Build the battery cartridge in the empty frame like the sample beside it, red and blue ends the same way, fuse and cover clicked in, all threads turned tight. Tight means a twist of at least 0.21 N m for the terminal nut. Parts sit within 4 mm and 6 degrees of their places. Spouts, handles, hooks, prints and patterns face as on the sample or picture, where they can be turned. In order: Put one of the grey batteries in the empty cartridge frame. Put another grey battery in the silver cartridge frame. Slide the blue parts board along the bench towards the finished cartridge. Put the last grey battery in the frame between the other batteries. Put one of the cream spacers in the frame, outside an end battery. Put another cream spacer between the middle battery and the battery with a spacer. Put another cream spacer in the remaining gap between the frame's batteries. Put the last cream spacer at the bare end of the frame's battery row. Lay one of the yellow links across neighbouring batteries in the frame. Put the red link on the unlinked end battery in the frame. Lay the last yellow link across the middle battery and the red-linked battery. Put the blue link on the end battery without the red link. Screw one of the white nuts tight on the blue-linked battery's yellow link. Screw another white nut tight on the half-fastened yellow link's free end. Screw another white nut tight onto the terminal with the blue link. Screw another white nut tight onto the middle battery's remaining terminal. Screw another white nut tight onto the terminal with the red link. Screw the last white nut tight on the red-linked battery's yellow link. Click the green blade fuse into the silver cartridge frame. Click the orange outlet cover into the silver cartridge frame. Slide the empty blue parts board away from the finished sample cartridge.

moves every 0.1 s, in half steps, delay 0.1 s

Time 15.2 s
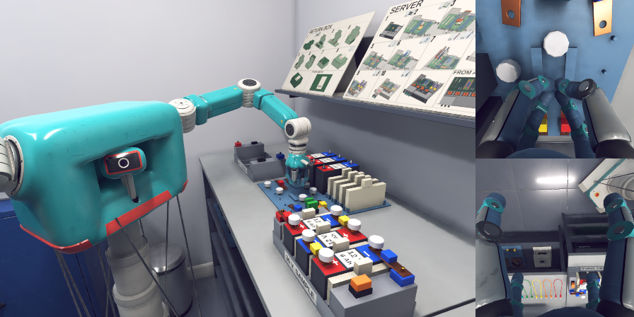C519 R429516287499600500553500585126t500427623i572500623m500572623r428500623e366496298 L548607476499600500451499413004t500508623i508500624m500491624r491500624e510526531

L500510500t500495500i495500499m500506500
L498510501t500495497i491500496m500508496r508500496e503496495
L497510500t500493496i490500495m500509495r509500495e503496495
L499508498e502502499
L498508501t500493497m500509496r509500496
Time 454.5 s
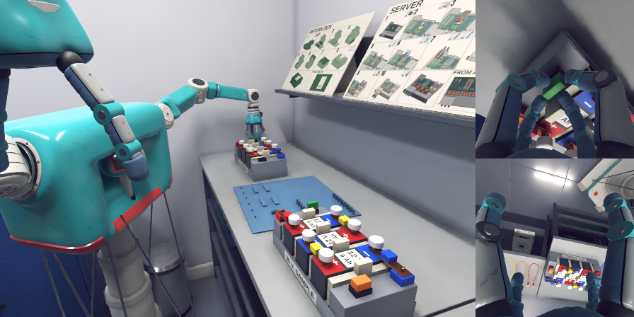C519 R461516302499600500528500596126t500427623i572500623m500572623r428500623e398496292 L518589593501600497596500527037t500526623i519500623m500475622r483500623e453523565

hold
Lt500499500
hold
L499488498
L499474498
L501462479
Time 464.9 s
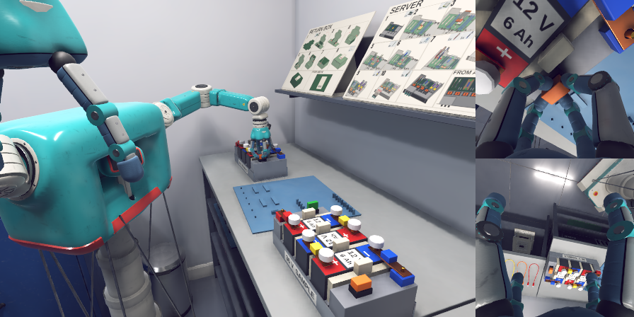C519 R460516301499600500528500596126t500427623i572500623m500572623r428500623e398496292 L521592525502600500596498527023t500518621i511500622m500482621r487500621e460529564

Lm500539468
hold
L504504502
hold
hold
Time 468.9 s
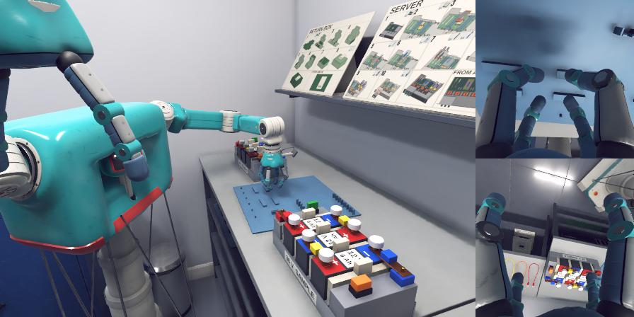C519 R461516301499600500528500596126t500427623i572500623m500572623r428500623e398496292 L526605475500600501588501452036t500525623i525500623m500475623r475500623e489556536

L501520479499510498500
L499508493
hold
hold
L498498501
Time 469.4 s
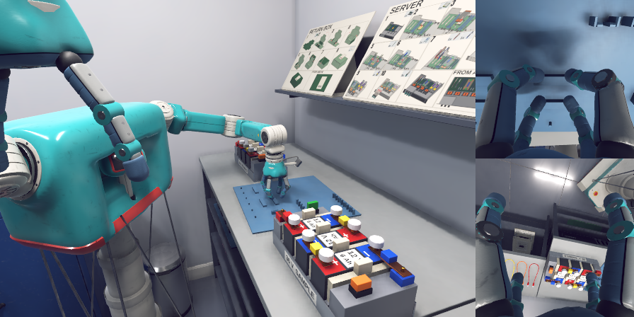C519 R461516301499600500528500596126t500427623i572500623m500572623r428500623e398496292 L527610468500600500583500444036t500525623i525500623m500475623r475500623e491559531

L498502501
L497512503
L495520504
L497520503
L498516501
hold
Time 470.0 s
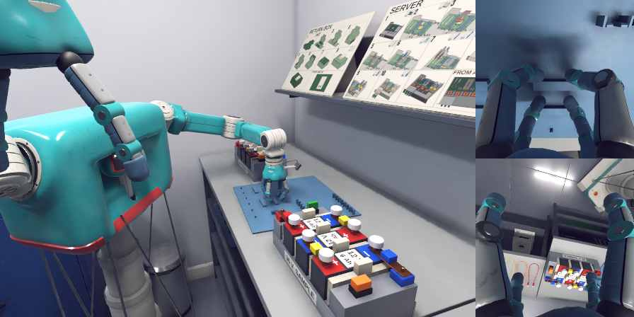C519 R461516301499600500528500596126t500427623i572500623m500572623r428500623e398496292 L526614469500600500583500444036t500525623i525500623m500475623r475500623e491561532

hold
hold
Lt500495500i495500500m500505500r504500500
hold
Lt500495500i495500500m500505500r504500500
Lt500495500i495500500m500506500r505500500
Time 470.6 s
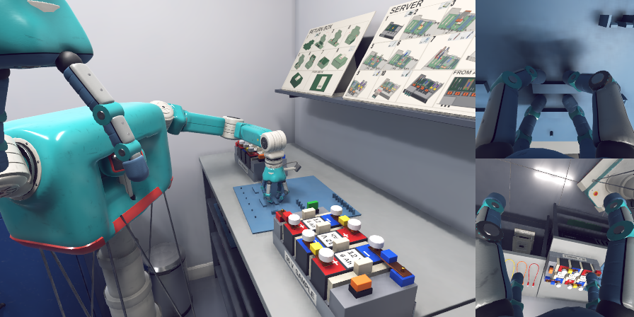C519 R461516301499600500528500596126t500427623i572500623m500572623r428500623e398496292 L526615469500600500583500444030t500521623i522500623m500477624r478500623e491561531

Lt500495500i495500500m500506500
Lt500495500i495500500r505500500
Lt500500499i494500500m500507499r505500500
Lt500501500i499500500m500507499r500500499
Lt500499499i498500499m500503499r501500499
Lt500493498i491500496m500509496r508500497
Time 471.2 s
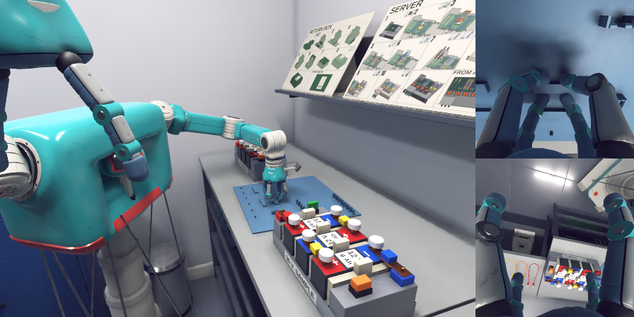C519 R461516301499600500528500596126t500427623i572500623m500572623r428500623e398496292 L526615469500600500583500444022t500518623i517500624m500482624r482500623e491561531

Lt500488495i484500492m500516492r516500493
Lt500485493i479500488m500522488r521500489
Lm500521488
hold
L501500502
L508502504500498500500m500519489
L519502505
L533502509500496500500
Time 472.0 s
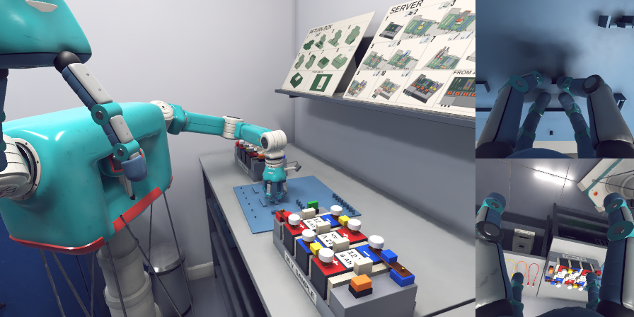C519 R461516301499600500528500596126t500427623i572500623m500572623r428500623e398496292 L527615469499600500583500444014t500512622i515500623m500484623r484500623e491561531

L544502513
L552502517502496499500
L558502517502494499500
L561502518
L562502519502494499500
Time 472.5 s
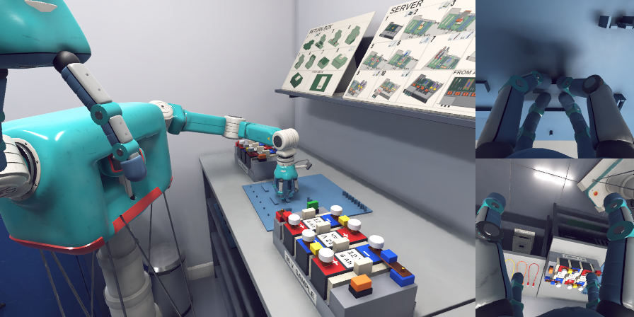C519 R461516301499600500528500596126t500427623i572500623m500572623r428500623e398496292 L538614472499600500585501447014t500512622i515500623m500484623r484500623e493560528

L559502519502494499500
L555502517500494500500
L547502516500494500500
L539502512
L529502510
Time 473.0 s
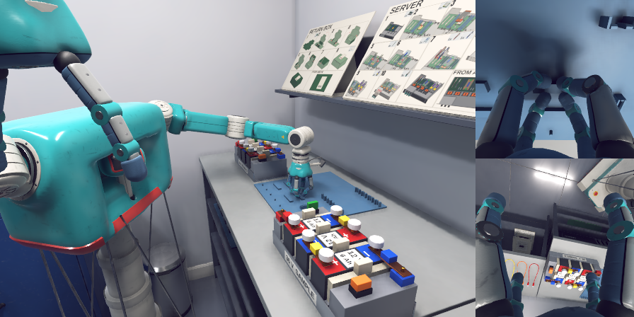C519 R461516301499600500528500596126t500427623i572500623m500572623r428500623e398496292 L551614475499600499586501450014t500512622i515500623m500484623r484500623e496559522

L519502508
L511502507502498499500
hold
hold
hold
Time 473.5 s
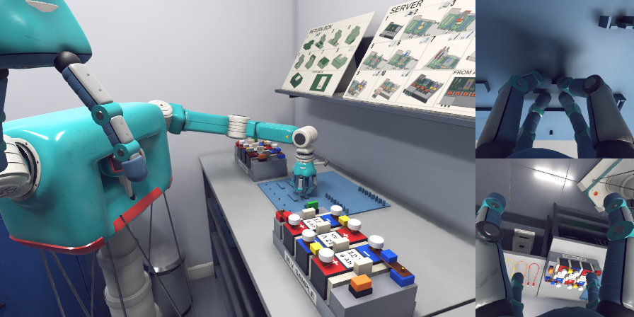C519 R461516301499600500528500596126t500427623i572500623m500572623r428500623e398496292 L554614476499600500587501450014t500512622i515500623m500484623r484500623e497558519

L498498501500500500500
hold
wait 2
Lt500490495i482500490m500518490r518500490
L500500500t500499498i492500495m500508495r508500495
L501502502500498500500t500514501i510500499m500491499r491500499
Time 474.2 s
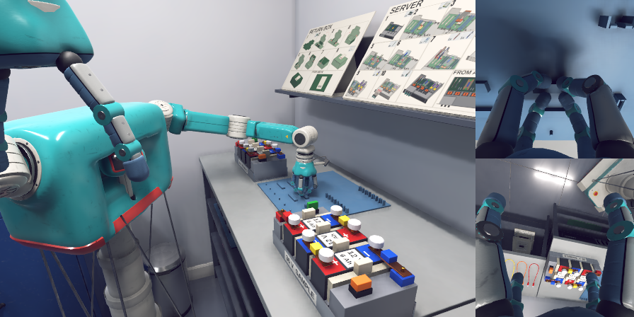C519 R461516301499600500528500596126t500427623i572500623m500572623r428500623e398496292 L555614476499600499587500450014t500512622i515500623m500484623r484500623e497558520

Lt500524501i521500500m500480500r480500500
Lt500525502i524500501m500477501r478500501
Lt500515501r482500501
Lt500509500m500489500r492500500
Lt500502500i507500500m500493500r498500500
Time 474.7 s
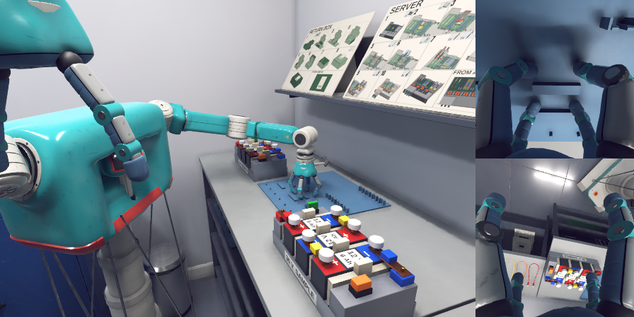C519 R461516301499600500528500596126t500427623i572500623m500572623r428500623e398496292 L555615476499600500587500451059t500537623i535500623m500464623r464500623e497558519

Li505500500m500497500
Lt500498500m500501500
L498494501i504500501
L498480501t500495499i494500500m500507499r507500499
L496462495t500490498i483500497m500515497r515500497
L487440487t500486496i476500494m500521494r521500494
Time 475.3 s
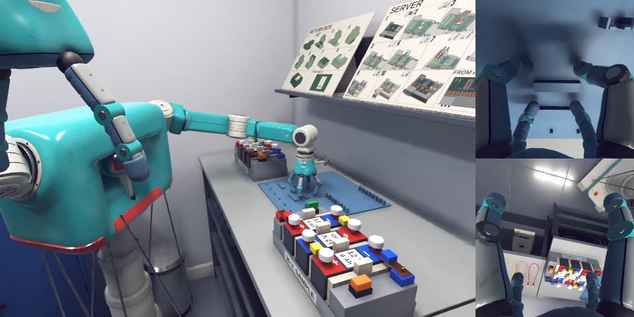C519 R461516301499600500528500596126t500427623i572500623m500572623r428500623e398496292 L555612476499600500587501451057t500535623i538500623m500464622r466500622e497558520

L474426475t500503501i502500501m500496501r495500501
L460424458
L447434445
L441440440i507500501
L439444438500500500500
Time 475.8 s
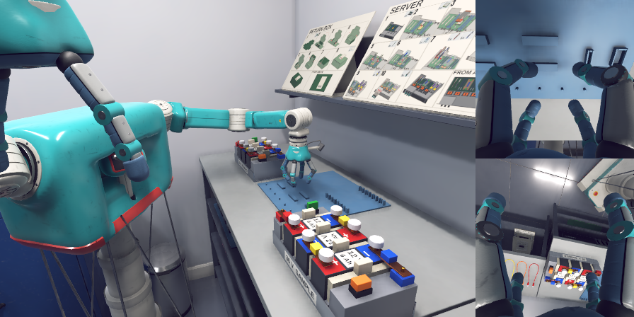C519 R461516301499600500528500596126t500427623i572500623m500572623r428500623e398496292 L545595466499600500587500451058t500536623i535500623m500465623r465500623e499551521

L442444439m500499500e512468483
L446450443e510466484
L457460457e509466485
L469474471e505472491
R498498501 L484486487e503480495
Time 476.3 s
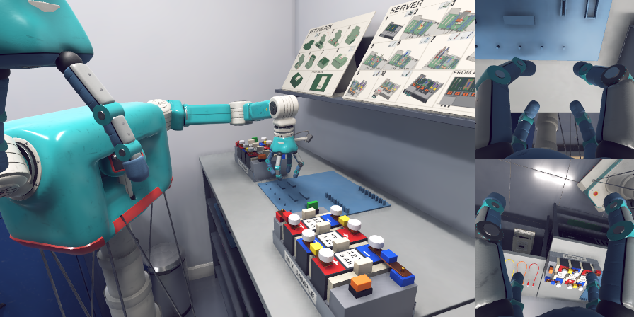C519 R461516301499600500528500596126t500427623i572500623m500572623r428500623e398496292 L532583452500600500587500451060t500536623i537500623m500463623r463500623e501544516

L495494497
hold
hold
hold
hold
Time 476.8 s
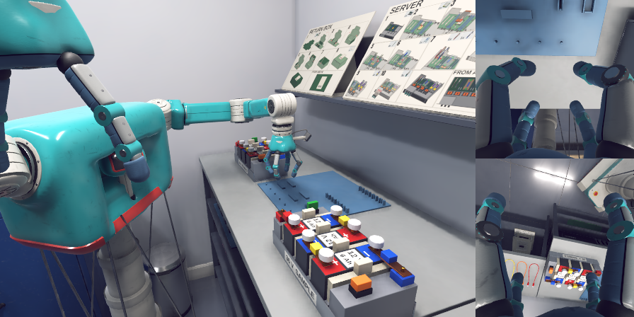C519 R461516301499600500528500596126t500427623i572500623m500572623r428500623e398496292 L531582451499600500587500451060t500536623i537500623m500463623r463500623e501541516

hold
hold
hold
hold
hold
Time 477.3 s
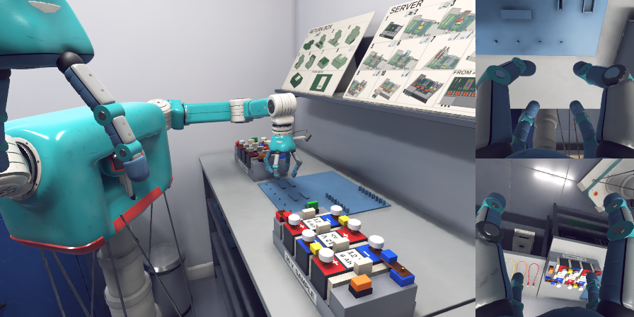C519 R461516301499600500528500596126t500427623i572500623m500572623r428500623e398496292 L531582451499600500587500451060t500536623i537500623m500463623r463500623e501541516

done
